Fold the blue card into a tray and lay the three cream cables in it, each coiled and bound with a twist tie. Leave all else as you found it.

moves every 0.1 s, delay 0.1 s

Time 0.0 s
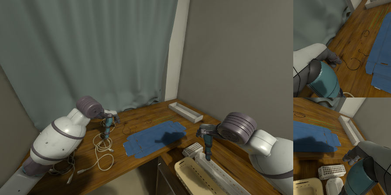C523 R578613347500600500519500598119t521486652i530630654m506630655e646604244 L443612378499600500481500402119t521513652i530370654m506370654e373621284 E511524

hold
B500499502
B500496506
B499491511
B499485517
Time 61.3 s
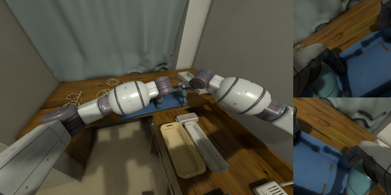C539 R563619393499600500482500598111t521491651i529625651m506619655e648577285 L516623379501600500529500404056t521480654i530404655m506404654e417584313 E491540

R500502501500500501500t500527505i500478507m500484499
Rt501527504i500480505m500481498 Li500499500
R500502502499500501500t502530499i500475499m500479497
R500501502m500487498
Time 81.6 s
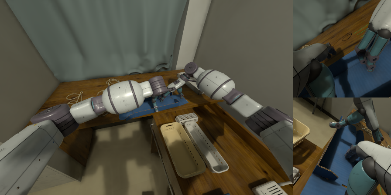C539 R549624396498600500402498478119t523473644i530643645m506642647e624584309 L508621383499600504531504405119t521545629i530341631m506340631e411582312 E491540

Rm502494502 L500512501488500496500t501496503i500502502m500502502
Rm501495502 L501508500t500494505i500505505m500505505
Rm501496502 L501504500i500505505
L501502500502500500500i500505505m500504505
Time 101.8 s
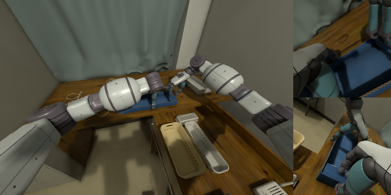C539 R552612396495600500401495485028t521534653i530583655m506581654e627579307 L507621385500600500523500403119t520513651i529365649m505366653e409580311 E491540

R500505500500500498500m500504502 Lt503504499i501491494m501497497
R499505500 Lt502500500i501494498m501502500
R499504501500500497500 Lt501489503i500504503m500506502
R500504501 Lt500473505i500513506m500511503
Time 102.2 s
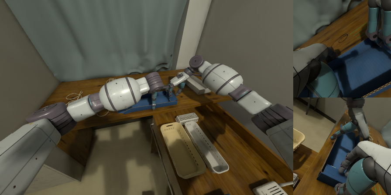C539 R552613396496600500401496485029t521534653i530583655m506584655e627579307 L507621385500600499523499403119t521518650i530357644m506362650e409580311 E491540

R500505500500500497500m499500500 Lt501459505i499522507m500516503
R501508500500500497500 Lt501464503i499520505m500517502
R501510501500499497500t500501500i500498500m500499500 Lt501468502m500517502
R501513502500498496500t500503499i500496499m501498499
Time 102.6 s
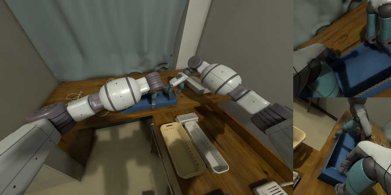C539 R551615396500600500401500485029t521534653i530583655m505584655e627579308 L507620385500600500522500403119t520504653i530365648m506365651e408580311 E491540

R500514502500497496500t500507499i500494499m501496499 Li500516504m500517502
R501514501500496497500
R501513501500496499500i500497499 Lt501470502i500515504
R501510501500497500500t500503499i500497499m500498499 Lt500472502i500513503m500516502
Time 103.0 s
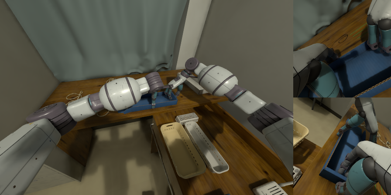C539 R551619396505600501402505482022t521538653i530579654m506582654e625580309 L507620385500600500522500403118t520505653i530366648m506366651e409580311 E491540

R501506501t500503499i500496499 Lt500474502i500512503m500515502
Rt500504499m500498500 Lt500480502i500508502m500511502
Rt500505499i500496499m500498500 Lt500488502i500503501m500508502
Rt501506499i500495499 Lt500496501i500499500m500506502
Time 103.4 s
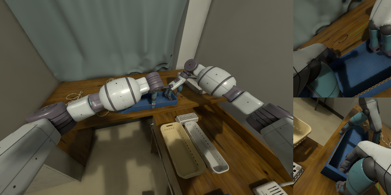C539 R551621396505600501403505478018t522540652i530577654m506579653e624581309 L507620385500600500522500403119t520505653i530365648m506365652e408580311 E491540

Rt501507499m500498500 Lt500502500i500495499m500504501
R501503502t501508498i500494499m500498499 Lt500504499i500495498m500504501
Rt501509497i500493498m500497499 Lt501504499m500502501
R501503502t501510497i500492498m500497499 Lt501503499m500502500
R501503503t501511497 Lt500502499i500499499
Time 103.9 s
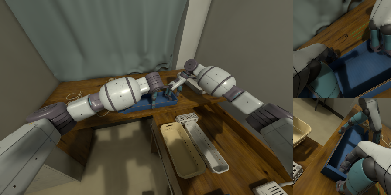C539 R551621397505600501403505478015t522541652i530576654m506577653e624581310 L507620385500600500522500403119t520511652i530360646m506364652e408580311 E491540

Rt501512497i499492498m500497499 Li500499500
R501503503i499491497 Lt499493502i500503501m500505501
Rt501513496m500497499 Lt499481504i499509504m500509502
R501503502t501514496i500490497m500496499 Lt499468505i499517505m500514502
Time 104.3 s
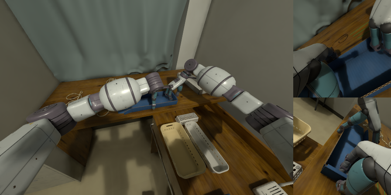C539 R552622397505600501403505478013t522543652i530575654m506577653e623581310 L507621385500600500523500403119t521514651i530359646m505363651e408580311 E491540

Lt500462504i499520506m501517503
Rt501515495i500490497m500496499 Lt500469502m501516502
Lt500470502i500515504
Rt501516495i499489497m500496499 Lt499472502i500514504
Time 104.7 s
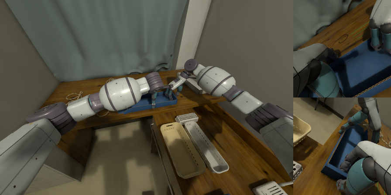C539 R552622398505600501403505478009t522545652i530573653m506575653e623581310 L507620385500600500523500403118t520505653i529366648m505366652e408580311 E491540

Lt499475503i500513504m501515502
Rt501507498i500495499m500498499 Lt499478502i500511503m501514502
Rt501500500i501501500m500501500 Lt499481502i500509502m500513501
Rt500499500 Lt499486502i500505502m500508502
Ri500502500m500502500 Lt499494501i501500500m500506501
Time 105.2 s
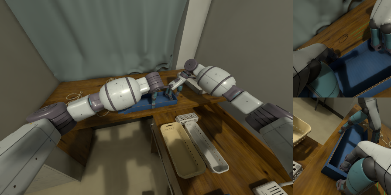C539 R552622398505600501403505478010t522544652i530573654m506574653e623581310 L507620385500600500523500403119t520505653i530366648m505366652e409580311 E491540

Rt500499500 Lt499498500i501497499m501504501
Rt500499500i500503500m500503500 Lt499502500i501496499m501504501
Rt500499499i500504500m500502500 Lt499503499i501495498m500503500
Rt500499499m500501500 Lt500504499i499497499m501502500
Ri500504501 Lt500503499i499498499m500501500
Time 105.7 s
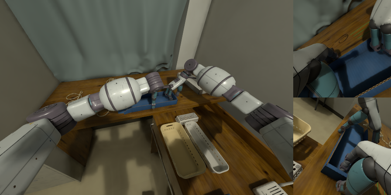C539 R552622398505600501403505478014t522541652i530575653m506578653e623581310 L507620385500600500523500403119t520511652i531360647m505365652e409580311 E491540

Li499499499
hold
Ri499503501 Lt499493502i500502501m500504501
R501495500500499500500 Lt499485504i500507503m500507502
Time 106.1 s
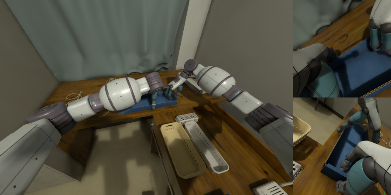C539 R552622398505600501403505478016t522541651i530576653m506578653e623581310 L507621385500600500523500403119t520516651i530359646m505363651e409580311 E491540

R502484499500499501500 Lt500476505i500512505m500511502
R503476499500499502500 Lt500471504i500515504m500513502
R505474499499499502500t500501501e505488501 Lt500478503m500512502
R508480501499499503500i501498499 Lm500512501
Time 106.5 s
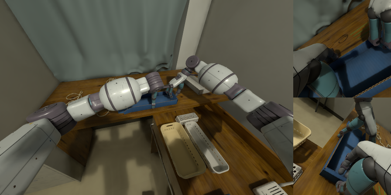C539 R553615397503600501403503477018t522541651i529579654m506579654e624579310 L507620385500600500523500403119t520505653i530365648m505366652e409580311 E491540

R513488504499500503500t500500501i501497499 Lt500478503i500512504m501514502
R513500504t500498500i500499500
R508509503500500501500i500500501m500501500 Lt500478502i500510503
R503515501 Lt500482502i500508502m500510501
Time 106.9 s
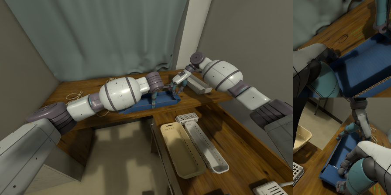C539 R557611398500600500403500476017t522540652i530577653m506578653e625576310 L507620385500600500523500403119t520505654i530365648m506366652e408580311 E491540

R501518501 Lt499491501i500503501m500507501
R501520501 Lt499497500i499500500m500505501
R502520501 Lt498501500i500498499m500504501
Ri500504502 Lt498504499i500496499
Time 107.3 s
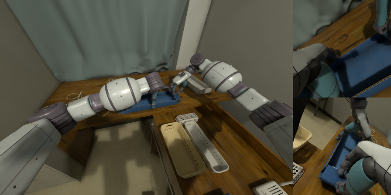C539 R557612399498600500403498476017t522539652i530574652m506578653e625578311 L507620386500600500523500403119t521506653i530364648m506365652e409580312 E491540

Ri500505502m500501501 Lt498505499i500496499m500503501
Lt499505499m500502501
Ri500506503 Lt502504499i500498499m500501500
R503522502i500507503 Lt502504499i500499500m500503501
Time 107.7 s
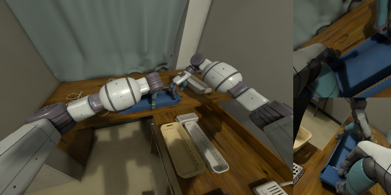C539 R557612398498600499403498476016t522539652i530574652m506577653e625578311 L507620386500600500523500403119t519512652i530359647m506364652e409580312 E491540

R504526502i500508503 Lt502505497i500507504m500501500
R504528502i500509504m500502502 Lt501505498i500507505
Lm499502500
Ri500510504m500503502 Li500505502
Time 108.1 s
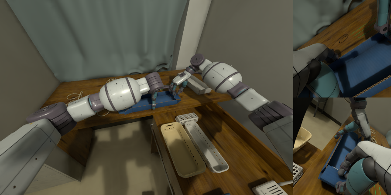C539 R557612399497600500403497476016t522539652i530573652m506577653e625578311 L507620386500600500523500403119t521517650i530361649m506364652e409580312 E491540

Ri501512504 Li499506503
R503527502 Li499507503
R503517502i501513504m500504502
R503501501i501514504 Li500508503
R502485501 Li500508503
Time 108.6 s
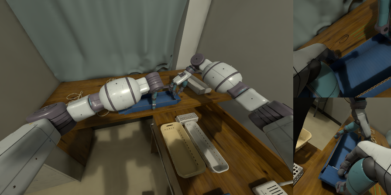C539 R557612399497600499403497476016t522539652i530574653m506578653e625578311 L507620386500600501523501403119t522518650i530362650m505365652e409580312 E491540

R500471501m500500501e502485504 Lm501500500
R499472499i500501500m500498499e501485505 Li501505501
R499486499t500499501i499493498 Lt500497501
R500499500t500498501m500499499
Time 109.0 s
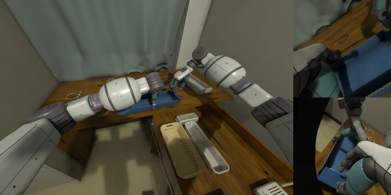C540 R557602398500600500403500476024t522539652i531587657m506580655e626573311 L507621385500600500523500403119t521521649i530367652m506366652e409580311 E491540

Rt500497501 Lt500496501i500502500
Rm500501500 Li500501500
Lt500496501i500500501
R499500499 Li500500501
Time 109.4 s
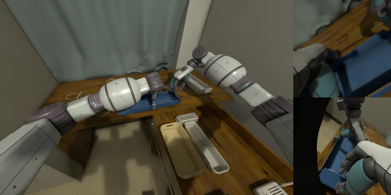C540 R557602398500600500403500476022t522537653i530580655m506579654e626573311 L507621385500600500523500403119t521519649i530369651m506366652e408580311 E491540

R499500499 Li500501501
Li499502501
hold
hold
R507500501499503502500t500497500i500502500m500502500 Lt500501500i500504501m500502501
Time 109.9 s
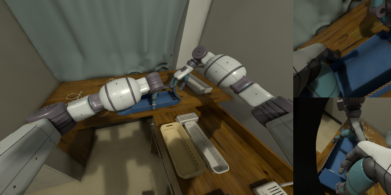C540 R557602398500600500403500476024t521536653i530580655m506580654e626573311 L507621385500600500523500403119t521518649i530365651m506366652e408580311 E491540

R514500502499506505500 Li500503501m500505502
R518500502499507506500t500498500 Lm500508502
R517501502499507506500 Lt500498501m500499500
R517501502499507506500 Lt500483505i500511504m500501500
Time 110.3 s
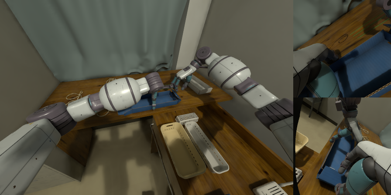C540 R561602398494600499402494483028t521534653i530582655m506582654e629574308 L507621385500600500523500403119t521520649i530365651m506370654e408580311 E491540

R516500502499507506500 Lt501467506i499521505m500506500
R516501502499507506500 Lt501456505i499529506m500512501
R516500503500507506500 Li499527505
R511502502500505504500 Lt501460504i499529506m500512502
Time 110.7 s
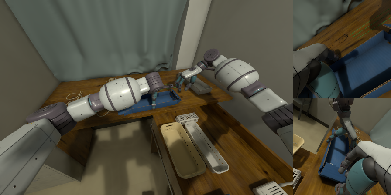C539 R568602399486599499401486493028t521534653i530582655m506582654e633575304 L507621385500600500523500403119t521512651i530370652m506372654e409580311 E491540

hold
Lt501465505i499524506m500510502
Lt502467505i499523506m500509501
Lt502465505i499526506
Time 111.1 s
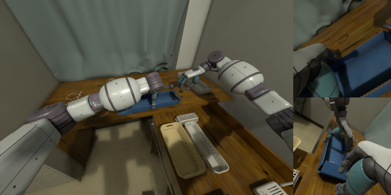C539 R570602400482598500402482497028t521534653i530582655m506582654e635576301 L507620385500600500523500403119t521513651i530369653m506373654e408580311 E491540

Lt502460505i499530506m500510501
Lt502458505i499532507m500511501
Li499531506
Li499530506
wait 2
R495508501499499508500t500497500i500503500m500503500
R488516502499498515500t500496500i500504500m500504500e495516497
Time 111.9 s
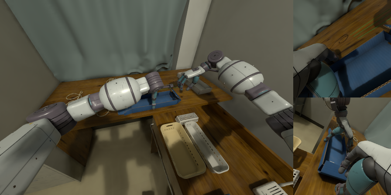C539 R570602400481598500402481497028t521534653i530582655m506582654e635576301 L507620385500600500523500403119t521515651i530369653m506373655e409580311 E491540

R485521502499499519500
R485520502499499518500
R486520500499499514500
R486519499500499508500t500503500i500498500m500499500
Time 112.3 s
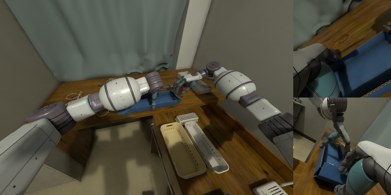C539 R563609400457590497410457495036t521530653i530586655m506586654e632584300 L507620385500600500523500403119t520515651i530369653m506373655e408580311 E491540

R485514497500499503500t500504500
R484508495500498500500t501513497i500492498m500497499
R484504495500497497500t502521494i500487496m500493498
R485503496501497495500 Lt503458505
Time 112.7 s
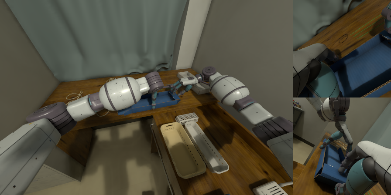C539 R557614399454589496412454493025t521537652i530581654m506584654e629590300 L507620385500600500523500403119t520515651i530369653m506373655e408580311 E491540

R488503496501496491500t501508498i500495499
R492502496501495488500t500501500
R495503497502495484500t500499501m500497500
R497504497503495482500t501501501m500498500e499483510
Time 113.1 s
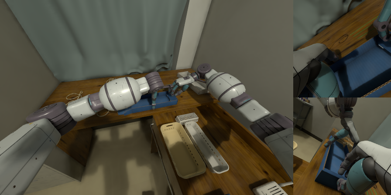C539 R553615397464593496407464488011t521547649i530576652m506580653e628588303 L507620385500600500523500403119t521515651i530369653m506373655e408580311 E491540

R498507498503497481500t501500501i500499500m500499500e500483509
R499510499502498481500t502503500i500497500m500498500
R498512500502497482500t501504499i500496500
R497512501503495484500t501505499i500494499m500496500
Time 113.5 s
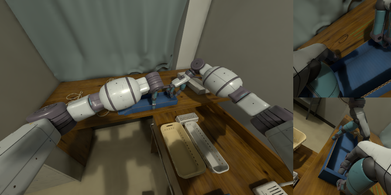C539 R553617397493600499402492482012t522545651i530576653m506579653e627581307 L507620386500600500523500403119t521515651i530369653m506373655e409580311 E491540

R498510501502496490500t501506498i499493498
R500508502501498496500t501508498i499492498m500497499
R502507502500499499500t501510497m500497499
R502507503500499499500t501510497i500492498
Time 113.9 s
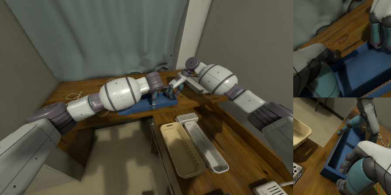C539 R552618397504600501403504477009t522546651i529574653m506576653e625579310 L507620386500600500523500403119t521515651i530369653m506373655e409580311 E491540

R502507503t501511497i500491497
R502507503m500497499
R502507504500499500500t500511497i500490497
R501507504t500512496i500489497m500496499
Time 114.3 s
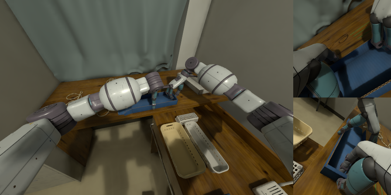C539 R553619397505600501403505476006t523548650i530573653m506575653e624579310 L507620386500600500523500403119t521515651i530369653m506373655e409580311 E491540

R501508504500500499500t500512496i500488496
R501510503500500498500t500513495i499488496m500496499
R501511503500500498500t500514495i499487496
R501512503500500498500t501517494i499489497m500496499
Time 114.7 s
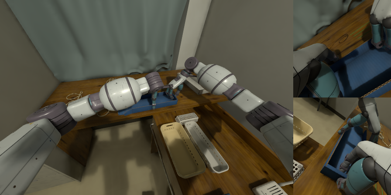C539 R553619398506600501403506475004t523548650i530572653m506574652e623579311 L507620386500600500523500403119t522515651i530369653m506373655e409580312 E491540

R501513503501500498500i499488496m501495499
R501514503501500498500t502518493i499487496
R501514502500500498500
R501515502500501498500t502520492i500486495m500495498
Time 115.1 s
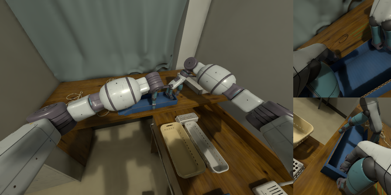C539 R553619398508600503404508475004t523549651i529572653m506573653e623579311 L507620386500600500523500403119t522515651i530369653m506373655e409580312 E491540

R501515503500501498500
Rt502522491i500485494
hold
Rt502524490i500485494m500494498
R502514502
R502511502499500501500t502525489i499484494
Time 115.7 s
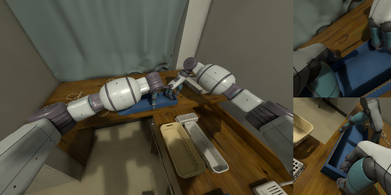C539 R553620398509600503404510476004t523548651i530572653m506573652e623579312 L507620386500600500523500403119t522515651i530369653m506373655e409580312 E491540

R501508502499500502500t502526488i499483493
R501506502499500503500
R500503502499500503500t502521492i500486495m500495498
Rt501507497i500495498m500498499
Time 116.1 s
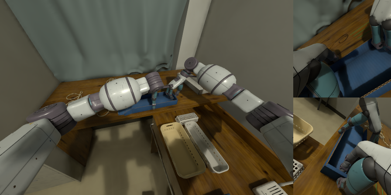C539 R553619398506600502403506475004t523549651i530572653m506573652e623579311 L507620385500600500523500403119t522515651i530369653m506374655e409580311 E491540

R499503501t500499500i499500500m500500499
R498503501i499501500m500501500
Rt500499500i500501500m500501500
R499502501i500501500m500501500
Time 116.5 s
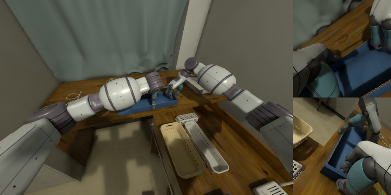C539 R552619398505600501403505475008t523545651i529573653m506574652e623580311 L507620385500600500523500403119t522515651i530369653m506374655e408580311 E491540

Rt500499500i500503500m500503500
R499501501t499492501i500508501m500508501
R498501500t499489501i500509501
R499501500t498488502i500506501m500505502
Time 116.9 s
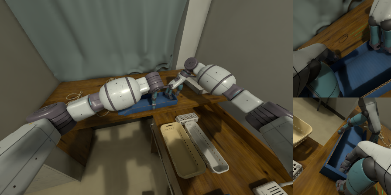C539 R552620397505600501403505475014t523543652i529577653m506578652e623580311 L507620385500600500523500403119t522515651i530369653m506374655e408580311 E491540

Rt499494501
Rm500501501
Lt501459505i498530506
R500499501t500503500i500499500m500498500
R501491500499499501500t500504500m500499500
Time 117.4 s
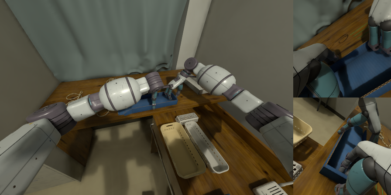C539 R552620397505600501403505475030t521533653i529583654m506583654e623580311 L507620385500600500523500403119t521515651i530369653m506374655e408580311 E491540

R504482499t501515497i500491498m500495499
R507478500499499502500t500501500i500498500m500499500e505489500
R511481502499499503500t501508498i500494499m500496499
R514489504499500503500t499494501i500503501m500501500
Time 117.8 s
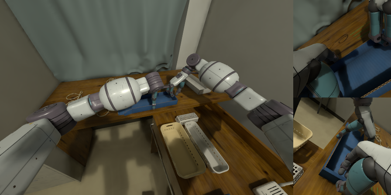C539 R554612397503600500403503474018t522541652i529578654m506580654e624577311 L507620385500600500523500403119t521515651i529369653m506374655e408580311 E491540

R515498505499500502500
R510506503t499494502m500501501
R506513502t500497501
R504518501m500494499
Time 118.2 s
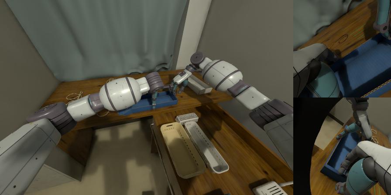C539 R558611398499600500404499473026t521536653i529579654m506585655e625576311 L507620385500600500523500403119t522515651i530369653m506374655e409580311 E491540

R504523501m500493499
R504523502m500492499
Ri501504502 Lt499459505i499531506
R505522502m500492500
